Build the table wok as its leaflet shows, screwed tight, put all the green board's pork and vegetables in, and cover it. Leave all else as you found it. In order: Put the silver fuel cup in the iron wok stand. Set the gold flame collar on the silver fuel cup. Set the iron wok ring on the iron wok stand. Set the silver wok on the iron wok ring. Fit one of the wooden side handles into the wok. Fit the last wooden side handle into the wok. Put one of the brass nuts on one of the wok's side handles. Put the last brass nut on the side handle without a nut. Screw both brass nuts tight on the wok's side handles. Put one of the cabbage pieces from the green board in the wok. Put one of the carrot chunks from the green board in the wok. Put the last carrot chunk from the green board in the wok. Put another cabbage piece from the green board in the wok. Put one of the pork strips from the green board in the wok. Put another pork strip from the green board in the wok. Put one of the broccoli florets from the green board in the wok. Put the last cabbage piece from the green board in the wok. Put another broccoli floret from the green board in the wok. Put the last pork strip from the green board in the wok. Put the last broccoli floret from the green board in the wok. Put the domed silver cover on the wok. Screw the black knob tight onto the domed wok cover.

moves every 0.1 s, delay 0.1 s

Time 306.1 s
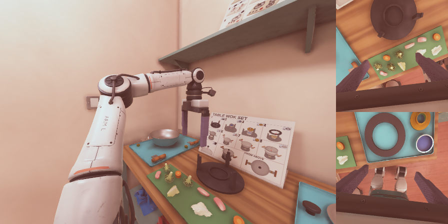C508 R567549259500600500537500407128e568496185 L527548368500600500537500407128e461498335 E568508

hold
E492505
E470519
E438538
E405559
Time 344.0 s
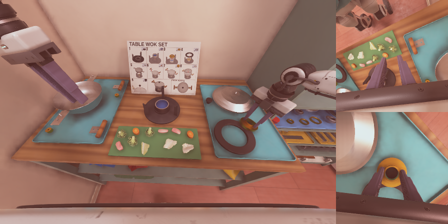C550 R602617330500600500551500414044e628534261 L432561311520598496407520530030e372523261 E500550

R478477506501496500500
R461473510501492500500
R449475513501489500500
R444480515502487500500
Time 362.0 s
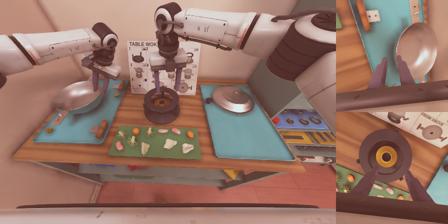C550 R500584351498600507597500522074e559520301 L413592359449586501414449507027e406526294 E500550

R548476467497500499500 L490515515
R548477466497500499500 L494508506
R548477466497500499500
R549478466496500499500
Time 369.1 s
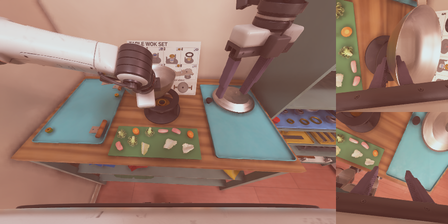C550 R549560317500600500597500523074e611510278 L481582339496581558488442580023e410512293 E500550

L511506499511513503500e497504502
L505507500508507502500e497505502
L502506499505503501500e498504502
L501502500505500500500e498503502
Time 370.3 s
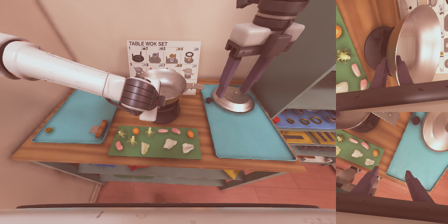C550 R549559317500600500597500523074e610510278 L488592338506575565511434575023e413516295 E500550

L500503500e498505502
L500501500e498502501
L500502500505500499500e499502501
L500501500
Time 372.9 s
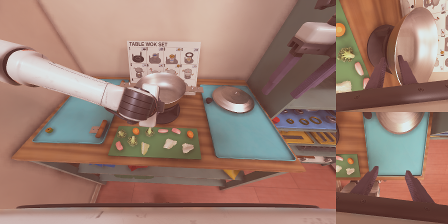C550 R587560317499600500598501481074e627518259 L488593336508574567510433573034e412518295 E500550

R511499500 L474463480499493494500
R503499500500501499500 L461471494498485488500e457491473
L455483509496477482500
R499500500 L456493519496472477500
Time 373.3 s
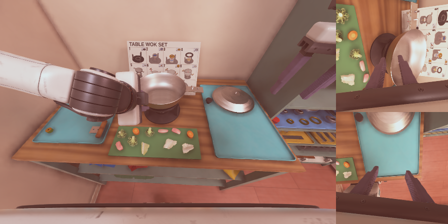C550 R594560317500600500596500473074e629520256 L475578328507574567490434574034e399511287 E500550

L457498524496469475500
L459499527497469475500
L461499529497469475500
L463499532498469475500e483512482
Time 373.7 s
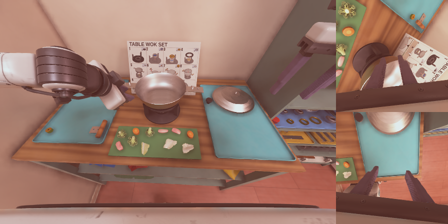C550 R594560317500600500596500473074e629520256 L457577339505575565436452560034e382520275 E500550

L465499535498468475500
L468499537498469476500
L470499539498471477500
L469499542499475480500
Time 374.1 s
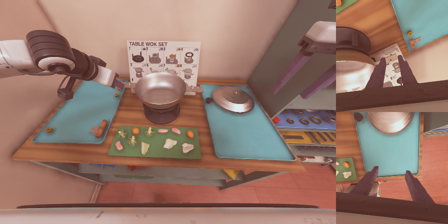C550 R594559317500600500596500473074e629519256 L442576354503576564404485523034e377524270 E500550

L467499547500485488500
L466500552e508501511
L466505553e511500514
L467513551
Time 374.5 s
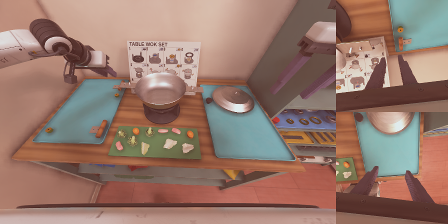C550 R594560317500600500596500474074e629520256 L427577375503577564400501504034e378527272 E500550

L474530541
L483547530
L492557518
L498556509
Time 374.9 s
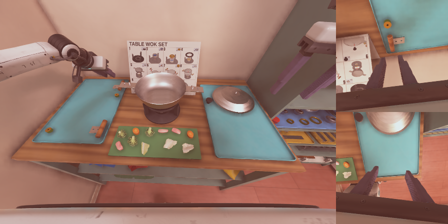C550 R594560317500600500596500473074e629519256 L417592391503577564400501504034e384532279 E500550

L501544503
L502528501
L501513500500500500500
hold
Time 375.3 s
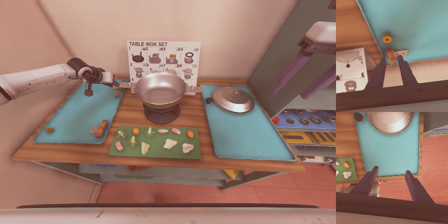C550 R594560317500600500596500473074e629519256 L417608393503577564400500504034e386540281 E500550

L501500500
hold
hold
hold
L500503503500500500496
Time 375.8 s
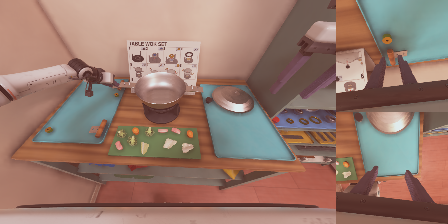C550 R594560317500600500596500473074e629519256 L417609393503577564400500504034e387541282 E500550

L501506506
L503512511
L504516515500499500500
L503518516
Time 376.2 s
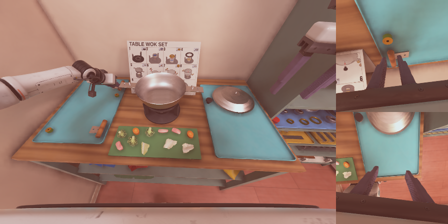C550 R594560317500600500596500474074e629519256 L418612396503577564400500504030e389542284 E500550

L502518516501499501500
L500514512
L500509507
L499503504
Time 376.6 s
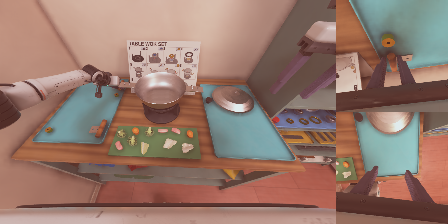C550 R594560317500600500596500474074e629519256 L418619402501577564400499503030e397547289 E500550

L500501501
hold
hold
L500500500500500500471
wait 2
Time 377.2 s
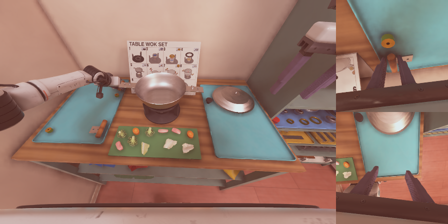C550 R594560317500600500596500473074e629519256 L418620403501576564400499503030e398548289 E500550

hold
hold
L500500500
L500499500
L500491500e498492500
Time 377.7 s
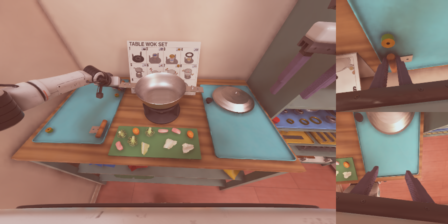C550 R594560317500600500596500473074e629519256 L418620403501576565400499503021e398548289 E500550

L500479500
L500460500
L500446500
L500437500
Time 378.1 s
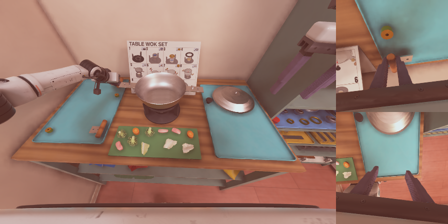C550 R594559317500600500596500473074e629519256 L418611403501576565400499503021e396542289 E500550

L502436499500501500500
L510438494
L522444488500501499500
L537460480e499476497
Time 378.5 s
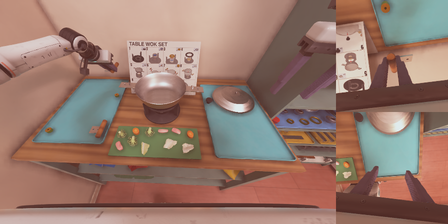C550 R594559317500600500596500473074e629519256 L420584401502576564400500503021e393531287 E500550

L549478473
L555491469
L557496468499501500500
L558499468
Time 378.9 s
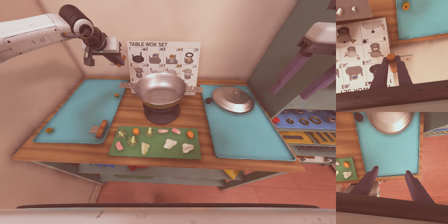C550 R594560317500600500596500474074e629520256 L439572391502576565400500504021e393523286 E500550

L558499468500501500500
L558499468500501500500e522489511
L557498468
L557498468499501500500
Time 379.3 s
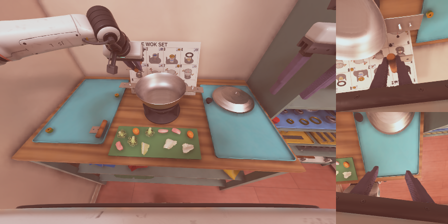C550 R594560317500600500596500473074e629519256 L465571377503576565400500505021e401520290 E500550

L557498468
L557499468500501500500
L558498468
L558498468500501499500e545490508
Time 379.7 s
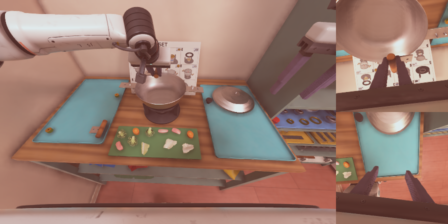C550 R594560317500600500596500473074e629519256 L489570363503577564400500506021e416516296 E500550

L557498468
L556498468500501500500
L556499468500501500500
L555500469
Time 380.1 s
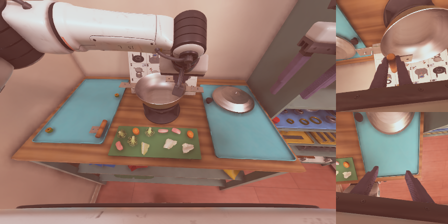C550 R594560317500600500596500473074e629519256 L514569349504577564400500507021e437513299 E500550

L551501471
L537505479500502499500
L521507489
L508505496
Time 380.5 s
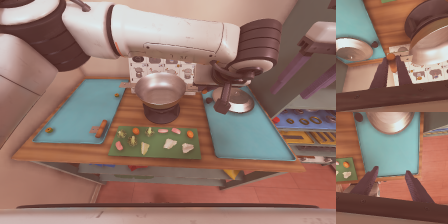C550 R594560317500600500596500473074e629519256 L535570337505577564400500508021e457513297 E500550

L502502499500500500500
hold
hold
L500500505
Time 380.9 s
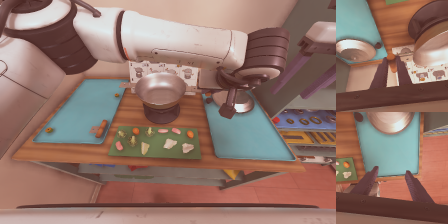C550 R594560317500600500596500474074e629519256 L538572336506577564400500508021e459514297 E500550

L500501511
L501501515
L502501517501500500500
L502501518
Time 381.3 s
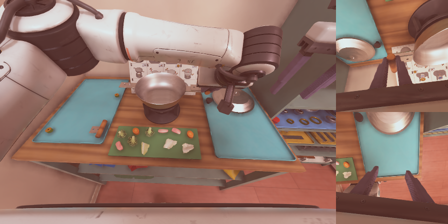C550 R594560317500600500596500473074e629519256 L538572340505577564400500508021e459515297 E500550

L502501517
L501504512
L501508506
L500509502
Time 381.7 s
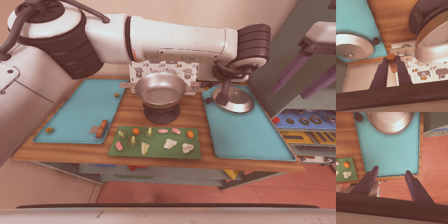C550 R594560317500600500596500473074e629519256 L539573347505577564400500508021e460517297 E500550

L500509500
L500508500
L500508500
L500508499
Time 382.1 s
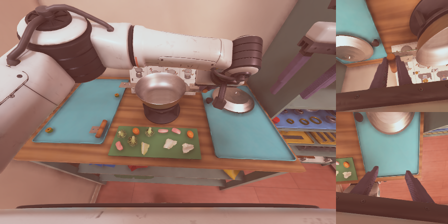C550 R594560317500600500596500473074e629519256 L539577347505576564400500508021e460519297 E500550

L500507499
L500504500
hold
hold
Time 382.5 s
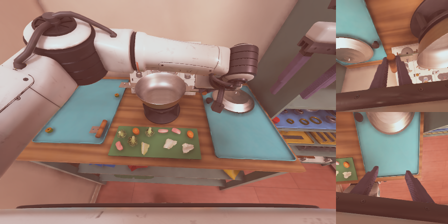C550 R594560317500600500596500473074e629519256 L539580347505576565400500508021e460520298 E500550

L500500500499500500517
hold
hold
hold
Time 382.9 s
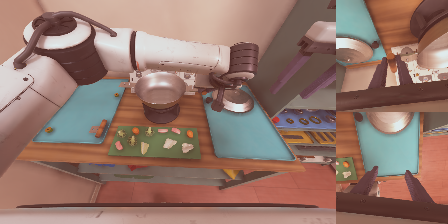C550 R594560317500600500596500474074e629519256 L539580347505577564400500508035e461520298 E500550

hold
hold
L500495500
L500486500
L499471500
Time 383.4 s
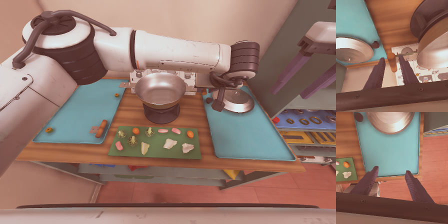C550 R594560317500600500596500473074e629519256 L539579347505577564400500508038e460520298 E500550

L499453500
L488448496
L469457489
L453478484
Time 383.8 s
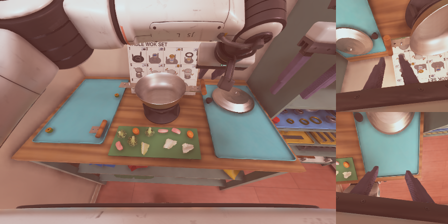C550 R594560317500600500596500473074e629519256 L535560346505577564400500508038e458511296 E500550

L444503481
L441520479e442501502
L440525478
L440526478
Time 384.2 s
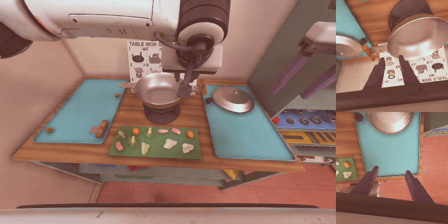C550 R594560317500600500596500474074e629520256 L511561337506576565400501509038e435508297 E500550

L440527479
L446525482498507507500
L457521486495520517500
L465518489493529524500
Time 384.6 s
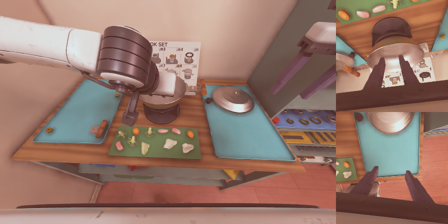C550 R594560317500600500596500474074e629520256 L487571329506577563402494517038e411513293 E500550

L467516491492532525500e471498483
L467515493492534524500e472498481
L467515496493535523500
L467515498493536521500
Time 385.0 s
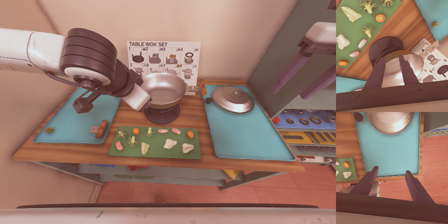C550 R594560317500600500596500474074e629520256 L475577326505585553424469557038e396513286 E500550

L468515499492536520500
L468515500492537519500
L468514502492537518500
L467514502492538516500
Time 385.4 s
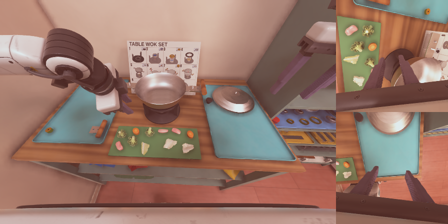C550 R594560317500600500596500473074e629519256 L459584326504592539484462591038e386516278 E500550

L468515502492539515500e484506485
L468514502492539513500e488505487
L468513502492540512500e490506489
L468514501492540511500e490509490
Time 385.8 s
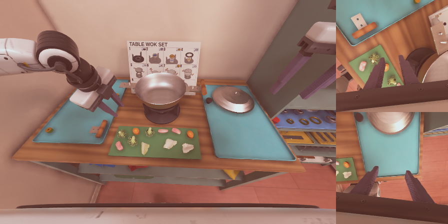C550 R594560317500600500596500474074e629519256 L445590326503597525544476587038e379520271 E500550

L468514502492540509500e493506492
L468514502492541508500
L468514502492541507500
L469515501492540505500
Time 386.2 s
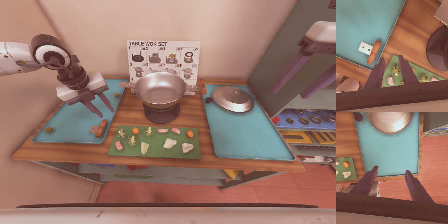C550 R594559317500600500596500473074e629519256 L430596327502599512588493547038e376523267 E500550

L470515501492539503500
L475515501494530503500
L484515502497516502500
L491512501499506501500
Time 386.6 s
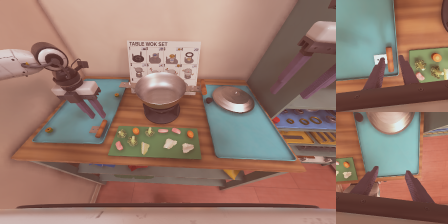C550 R594559317500600500596500473074e629519256 L420602327501600501600499503038e374526267 E500550

L497506500
hold
hold
L500500501
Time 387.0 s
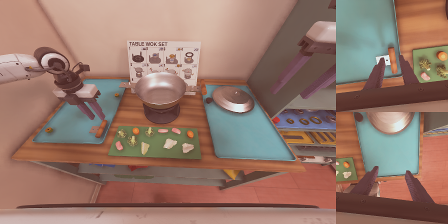C550 R594559317500600500596500473074e629519256 L417605328500600500600500498038e374528267 E500550

hold
L500502500
L500506500
L500512500
L500519501
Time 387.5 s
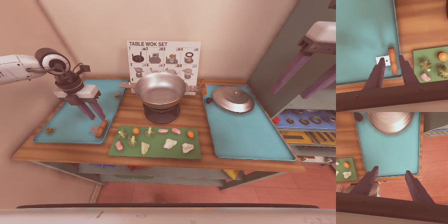C550 R594559317500600500596500473074e629519256 L417607328500600500600500498038e374528267 E500550

L500523501e503504505
L500524501
L500521501
L500515500
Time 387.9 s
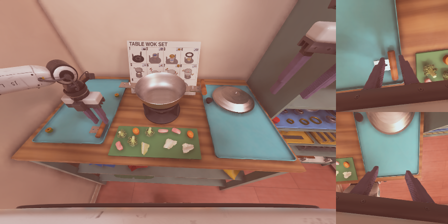C550 R594559317500600500596500474074e629519256 L417616328500600500600500498038e375530269 E500550

L500508500
hold
hold
L500500500500500500462
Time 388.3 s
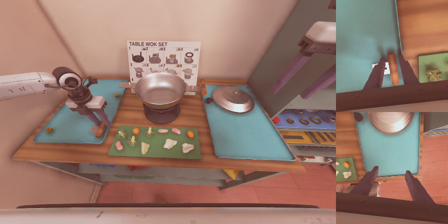C550 R594559317500600500596500474074e629519256 L417620328500600500600500498038e376532269 E500550

hold
hold
hold
hold
hold
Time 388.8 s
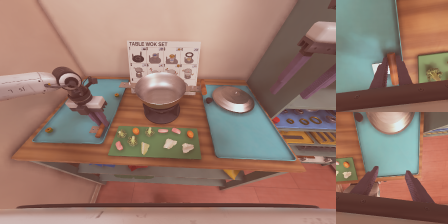C550 R594559317500600500596500473074e629519256 L417620328500600500600500498021e376532269 E500550

L500499500
L500491500
L500481500500498500500
L500473500500487500500
L500470500499475500500
